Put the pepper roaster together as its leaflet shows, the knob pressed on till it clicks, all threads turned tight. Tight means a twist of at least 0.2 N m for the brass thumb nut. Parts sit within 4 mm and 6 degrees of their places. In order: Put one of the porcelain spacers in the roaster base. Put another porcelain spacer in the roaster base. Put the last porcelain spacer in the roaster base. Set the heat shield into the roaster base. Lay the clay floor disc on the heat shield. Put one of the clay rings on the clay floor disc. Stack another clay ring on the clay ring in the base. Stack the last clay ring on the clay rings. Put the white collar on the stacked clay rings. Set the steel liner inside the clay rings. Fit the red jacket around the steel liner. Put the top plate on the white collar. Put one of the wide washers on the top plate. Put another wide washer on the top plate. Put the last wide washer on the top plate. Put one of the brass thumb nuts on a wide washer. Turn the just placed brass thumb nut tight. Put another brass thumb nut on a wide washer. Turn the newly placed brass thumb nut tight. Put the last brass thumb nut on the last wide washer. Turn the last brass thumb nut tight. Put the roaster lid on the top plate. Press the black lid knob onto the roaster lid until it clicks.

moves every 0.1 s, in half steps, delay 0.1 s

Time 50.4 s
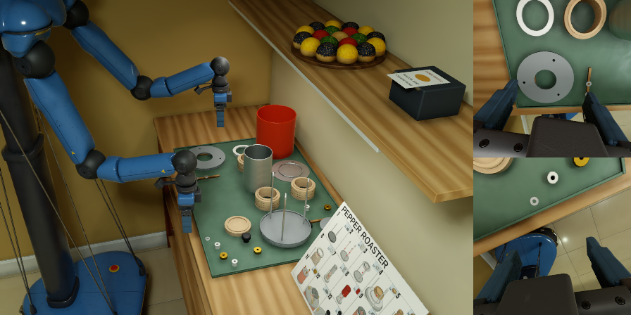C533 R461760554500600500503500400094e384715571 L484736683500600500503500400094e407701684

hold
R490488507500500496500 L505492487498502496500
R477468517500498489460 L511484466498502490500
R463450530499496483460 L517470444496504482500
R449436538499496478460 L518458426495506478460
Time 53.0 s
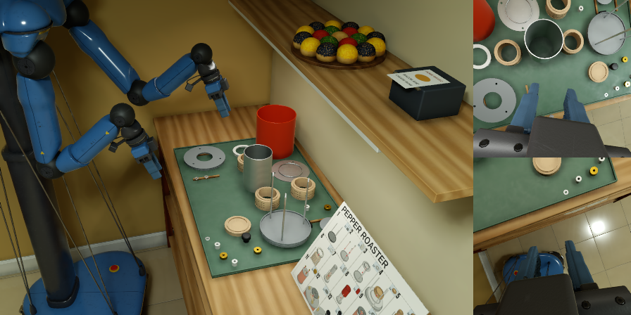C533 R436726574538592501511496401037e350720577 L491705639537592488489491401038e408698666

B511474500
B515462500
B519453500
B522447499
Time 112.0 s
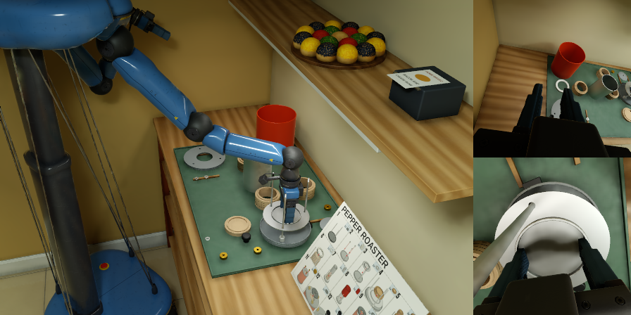C533 R544769571499600500510500401073e468692592 L430666732584555506515487402028e359708710

R500534500
R498516501
hold
R498498501
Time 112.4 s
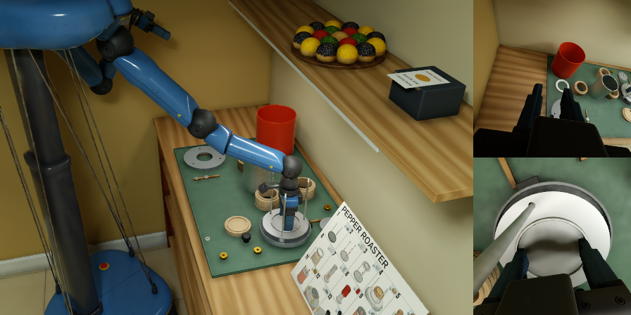C533 R544776571500600500510500401073e472689591 L430666732584555506515487402028e359708710

R500498500500500500492
hold
R500498500
hold
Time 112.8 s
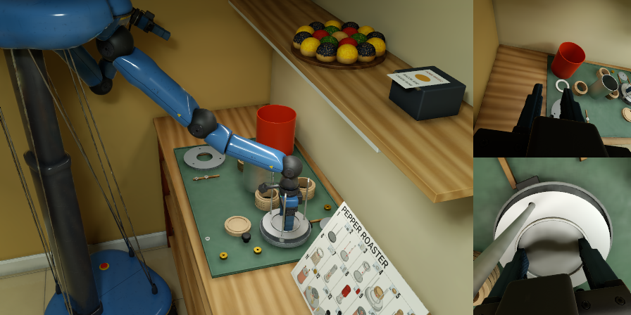C533 R544776571500600500510500401066e472688591 L430666732584555506515487402028e359708710

hold
hold
R499472498
R499440498
R500414500
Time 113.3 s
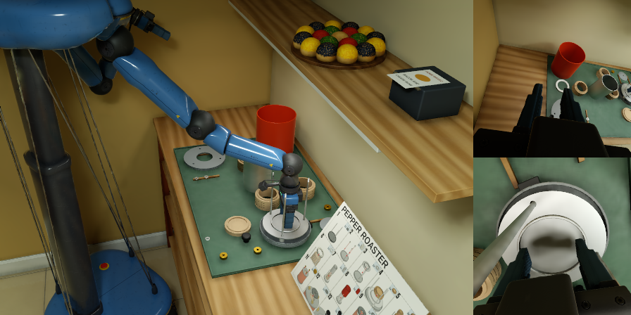C533 R544771571500600500510500401065e470690591 L430666732584555506515487402028e359708710

R498396501
R498388501
R500388500
R500390500
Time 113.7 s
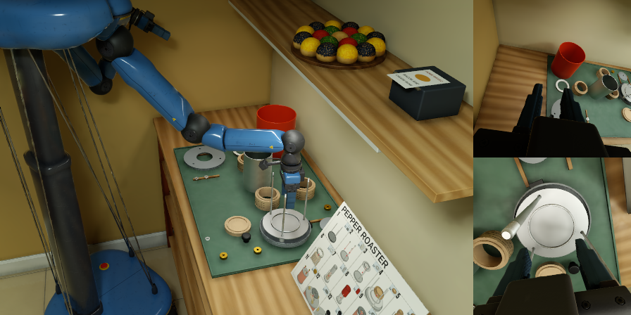C533 R544749571500600500510500401065e466694592 L430666732584555506515487402028e359708710

R500394500
R502412499500500500500
R500436496499502498500
R491466489494506492500
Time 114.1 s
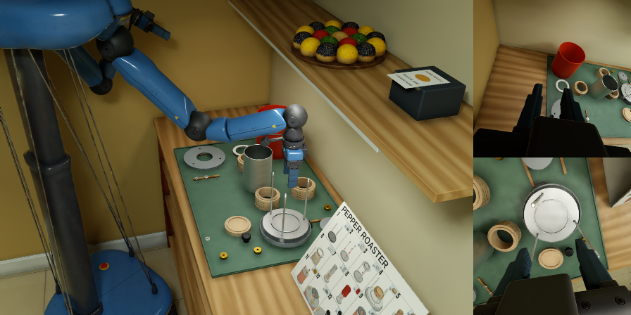C533 R544728571501600500510500400065e469691592 L430666732584555506515487402028e359708710

R479492483490508483500
R456512480489512481500
R435524481491516484500
R426542487497516493500
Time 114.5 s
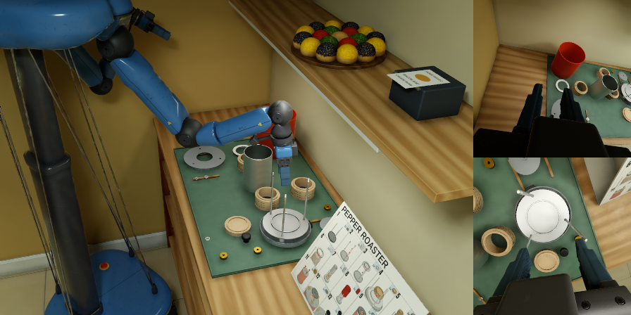C533 R537727568512599492502492400065e461698593 L430666732584555506515487402028e359708710

R428562495500514500500
R433578506502514505500
R435588516506516508526
R437590521509516509500
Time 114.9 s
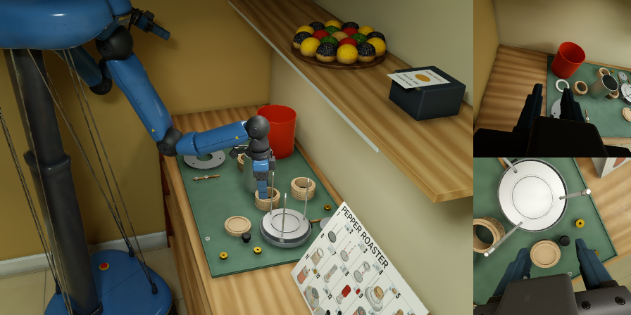C533 R521742568511599491490493401065e445709596 L430666732584555506515487402028e359708710

R440590522509514509500
R441590524509514509500
R443584523509514509500
R454568519506510508500
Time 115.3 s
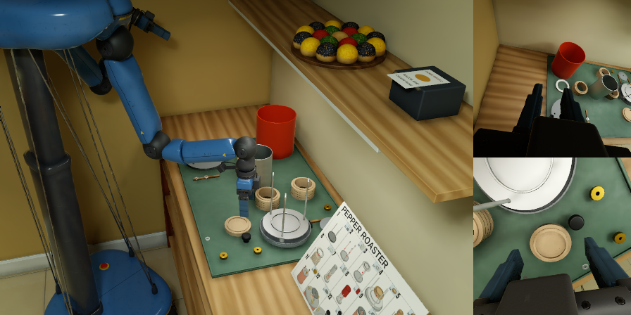C533 R508762573503600497479498402091e432715600 L430666732584555506515487402028e359708710

R469550514504508505500
R484526509
R495508502
hold
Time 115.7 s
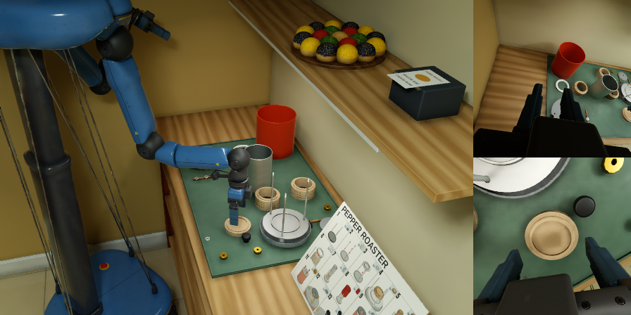C533 R502771575500600500474500403091e426716602 L430666732584555506515487402028e359708710

R500498500
hold
hold
R500522500
R500544500
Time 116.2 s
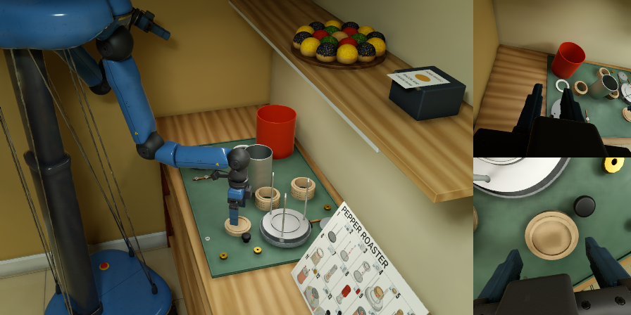C533 R502771575500600500474500403091e426716602 L430666732584555506515487402028e359708710

R500550500
R500542500
R500524500
hold
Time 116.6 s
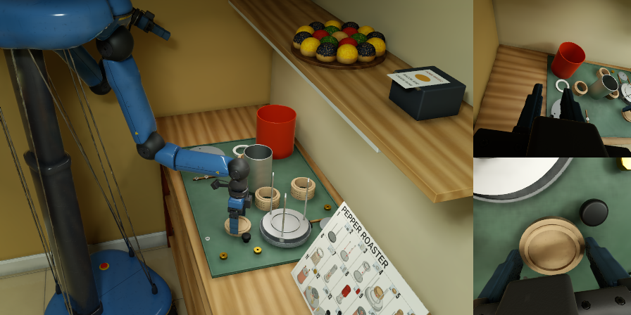C533 R502782575500600500474500403091e427716602 L430666732584555506515487402028e359708710

R500498500500500500500
R500498500500500500480
R500500500
hold
hold
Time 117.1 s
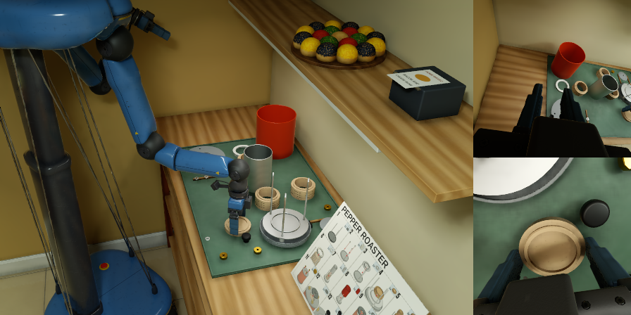C533 R502782575500600500474500403088e427716602 L430666732584555506515487402028e359708710

hold
hold
hold
R500498500500500500492
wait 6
R500472500
R503444501
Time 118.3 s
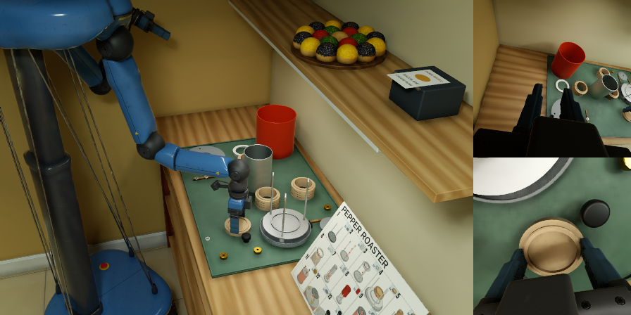C533 R502781575500600500474500403078e427716602 L430666732584555506515487402028e359708710

R513422499497496497500
R525408491493492494500
R537400484490490493500
R543400479488488492500
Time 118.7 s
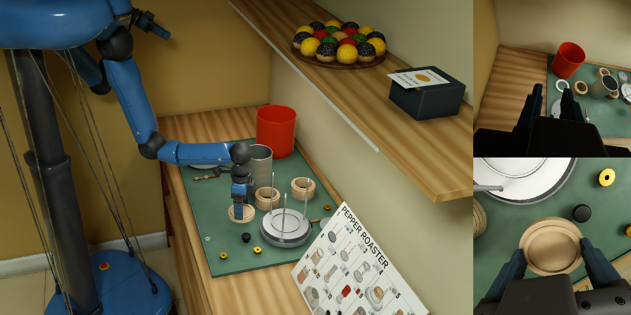C533 R506763574503600496478497402078e428716601 L430666732584555506515487402028e359708710

R550402475487486490500
R551404473487486490500
R552402475487486490500
R556406477486488489500
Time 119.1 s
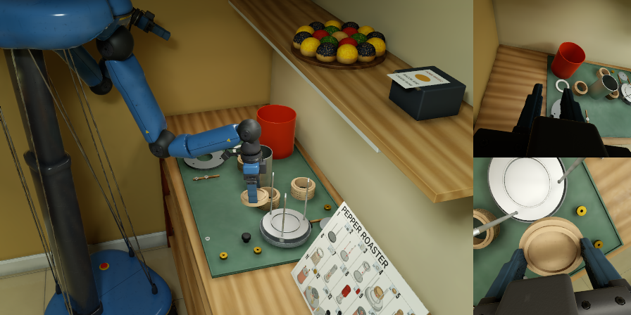C533 R517742569511599487488489401078e438713599 L430666732584555506515487402028e359708710

R560418487487488490500
R564434496489488496500
R574458509494488505500
R581478519497486512500
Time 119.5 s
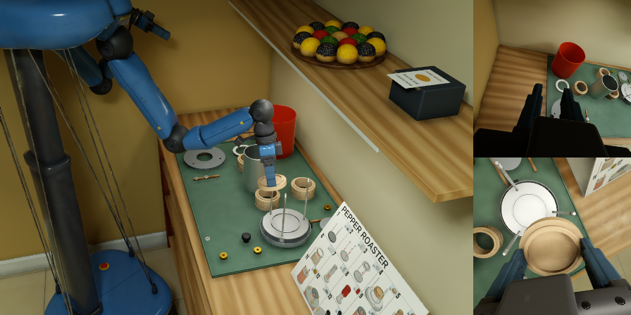C533 R531725566517597480497481402078e450706596 L430666732584554506515487402028e359708710

R565504524501488517500
R541528523504490518500
R520556515505490517500
R505576506509488516500
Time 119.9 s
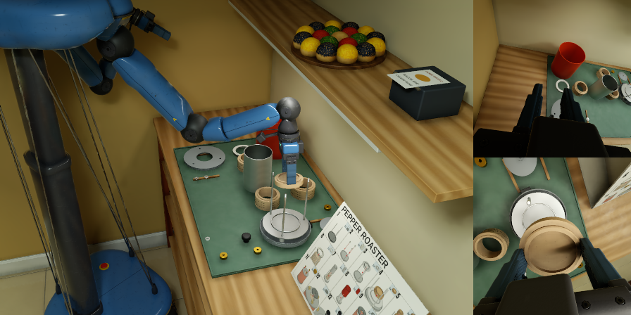C533 R544729571505598482508482402078e465696597 L431666732584555506515487402028e359708710

R498594501514488511500
R499604498516488506500
R499608498516488502500
R499604498513488499500
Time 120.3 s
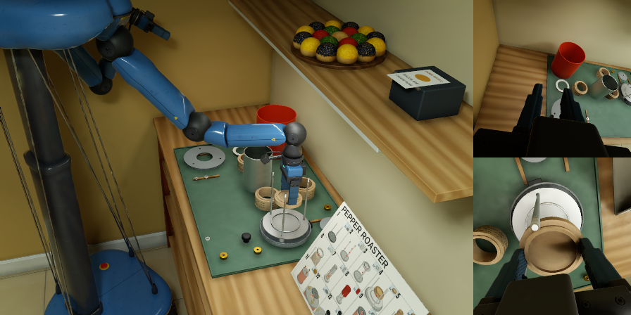C533 R544750572498600493519493402078e467694595 L430666732584555506515487402028e359708710

R497586497510488498500
R497562499507492497500
R497532499505496498500
hold
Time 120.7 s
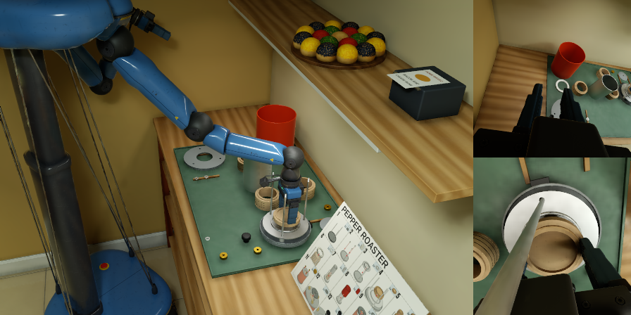C533 R544768571499600500526500403078e469692592 L430666732584555506515487402028e359708710

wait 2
R498498501
hold
R498500501
R498506501
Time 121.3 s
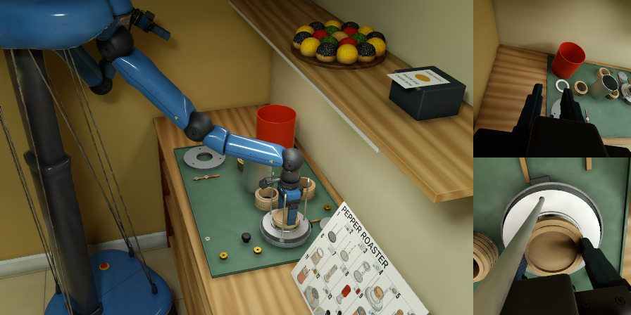C533 R544768571500600500526500403078e469692592 L430666732584555506515487402028e359708710

R498508501
R498506501499500498500
R500506500
R500508500
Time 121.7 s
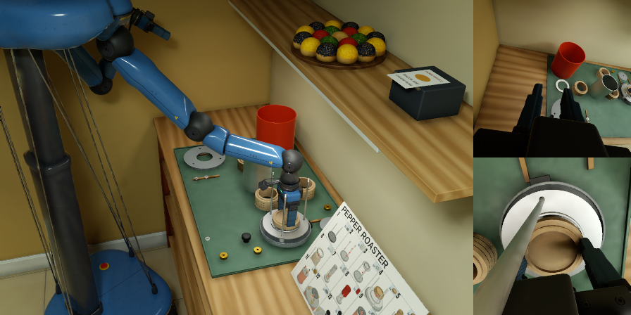C533 R544770571500600500526500403078e469692592 L430666732584555506515487402028e359708710

R499506498
R497506499
R500504500
hold
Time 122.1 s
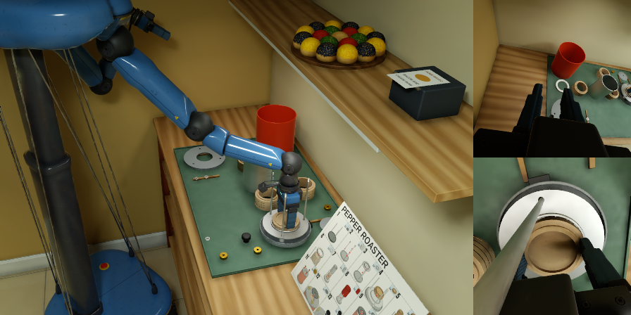C533 R543772571500600500526500403078e469691592 L430666732584555506515487402028e359708710

hold
hold
R500502500500500500510
R500502500500500500508
hold
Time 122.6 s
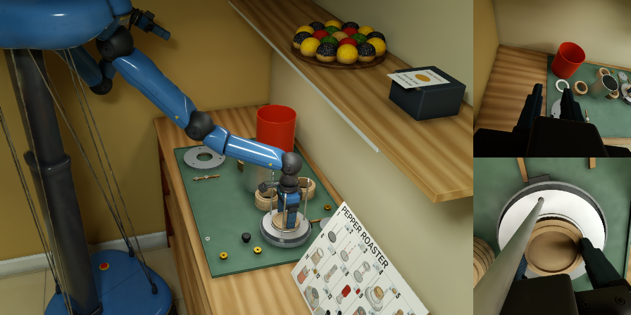C533 R543772571500600500526500403078e469691591 L430666732584555506515487402028e359708710

hold
R500496500
R502478504500502500500
R503460512499506498500
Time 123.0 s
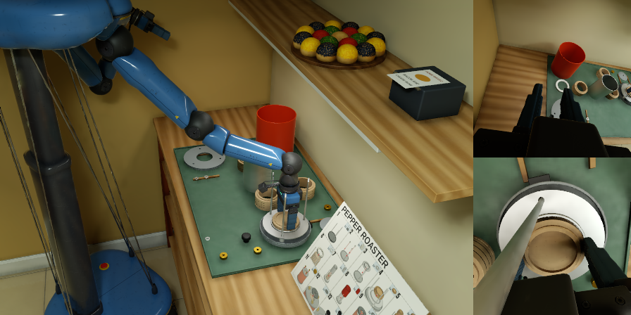C533 R543772571500600500526500403086e469691591 L430666732584555506515487402028e359708710

R499450531499510498500
R498448554498512496500
R503450575499508494500
R510452587501504493505
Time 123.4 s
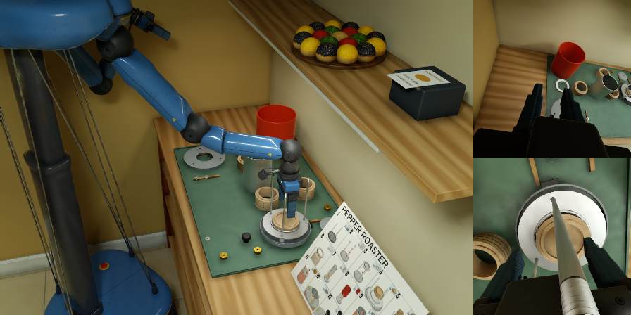C533 R544762578502600499520499402086e465696596 L430666732584555506515487402028e359708710

R524452592501500493500
R535454589503496492500
R543454586503494492500
R543456586503494492500
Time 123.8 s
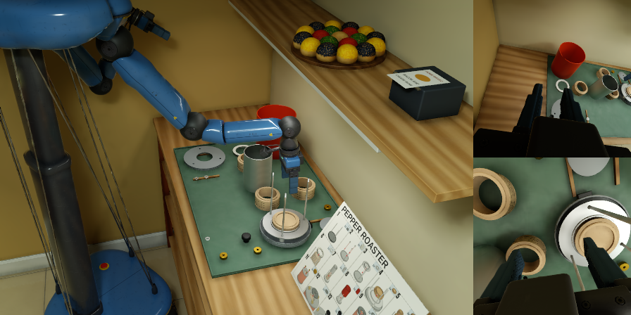C533 R549751598508600500519498402086e464698604 L430666732584555506515487402028e359708710

R545454585504494489500
R545454585504494489500
R541454582503492492500
R539458577503492492500
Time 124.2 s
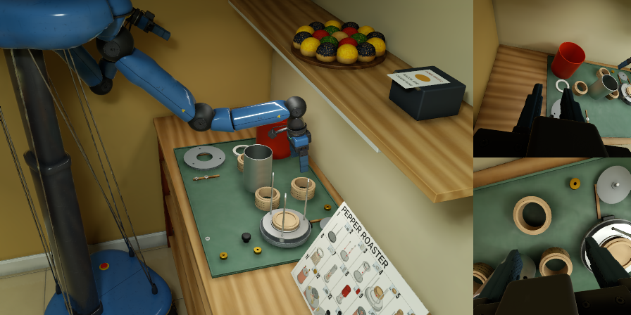C533 R559741617515599503523499403091e470692612 L430666732584555506515487402028e359708710

R531466560503494492500
R522478540
R511490519501500497500
hold
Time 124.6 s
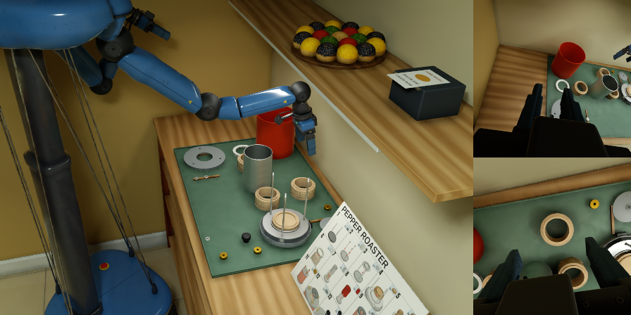C533 R566734630519598505528499404091e476686618 L430666732584555506515487402028e359708710

hold
hold
hold
hold
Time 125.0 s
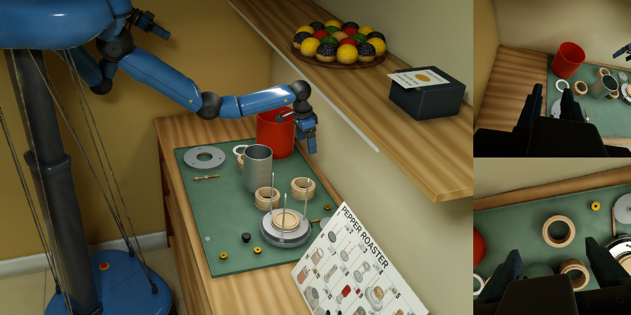C533 R566734631520598505527499404091e476686618 L430666732584555506515487402028e359708710

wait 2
R497502499
R497510499e499510498 L499508498e500510500
R500522500e502524499 L500524500e500524500
R500536500e502536499 L500538500e500538500
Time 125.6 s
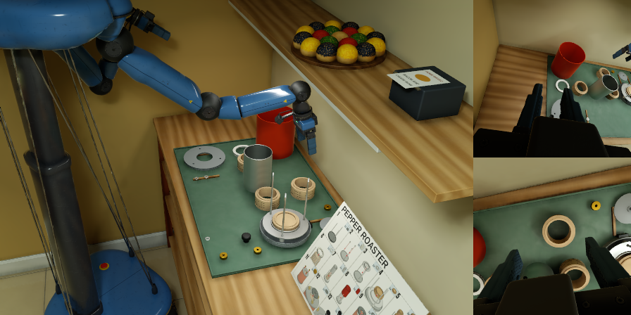C533 R566735631520598505527499404091e475687618 L430667732584555506515487402028e359709710

R500546500e500542500 L500546500e496544495
R500550500e499542498 L500548500e493546494
R500546500e500540500 L500546500e494544496
R500540500e500540500 L498542501e497542499
